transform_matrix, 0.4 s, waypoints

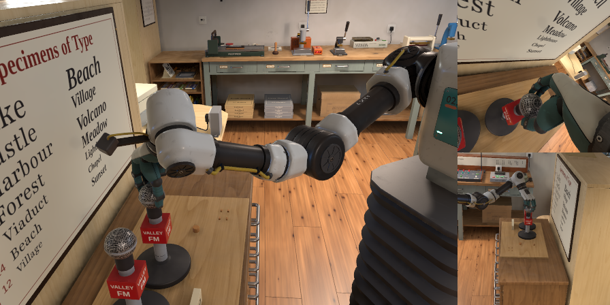R 636 -221 213, 0 0 -100, 19 -98 0, 49, tips 16 12 124, 25 76 126, 6 76 126, -10 40 59, -22 40 54. Base. Camera 717 385 597, -35 -82 -45, -92 40 -3
matrix: 0.981 0.192 0.001 0.636 0.192 -0.981 -0.002 -0.221 0.001 0.002 -1.000 0.213; gripper: 0.049; thumb: 0.016 0.012 0.124; index: 0.025 0.076 0.126; middle: 0.006 0.076 0.126; ring: -0.010 0.040 0.059; little: -0.022 0.040 0.054
base: 0.000 0.000 0.000

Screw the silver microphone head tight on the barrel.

matrix: 0.519 0.855 0.000 0.637 0.855 -0.519 0.004 -0.221 0.004 -0.002 -1.000 0.213; gripper: 0.065; thumb: 0.015 0.007 0.124; index: 0.024 0.086 0.125; middle: 0.006 0.087 0.125; ring: -0.010 0.041 0.064; little: -0.021 0.039 0.058
